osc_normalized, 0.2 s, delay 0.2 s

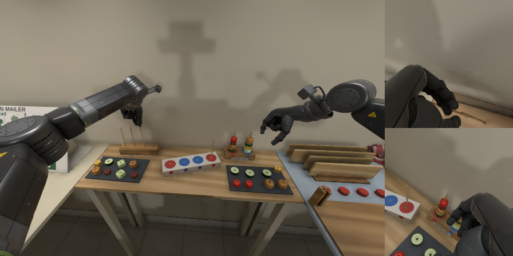R 539 -181 243, -11 33 -94, 94 34 1, 31, tips 15 15 124, 15 78 125, 6 43 75, -10 40 67, -21 39 59. L 647 371 182, 0 0 -100, -63 -78 0, 6, tips 14 -30 124, 21 -52 124, 6 -50 124, -10 -40 61, -21 -40 55. Base. Camera 92 14 539, 83 14 -54, 16 -99 0

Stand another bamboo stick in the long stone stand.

[0.000, 0.000, 0.000, 0.000, 0.000, 0.000, 0.35, 0.000, 0.000, 0.000, 0.000, 0.000, 0.000, 0.000, 0.000, 0.000, 0.000, 0.000, 0.000, 0.000, 0.000, 0.000, 0.023, -0.016, -0.101, 0.000, 0.001, 0.014, 0.87, 0.000, 0.000, 0.000, 0.000, 0.000, 0.000, 0.000, 0.000, 0.000, 0.000, 0.000, 0.000, 0.000, 0.000, 0.000, 0.000, 0.000, 0.000]
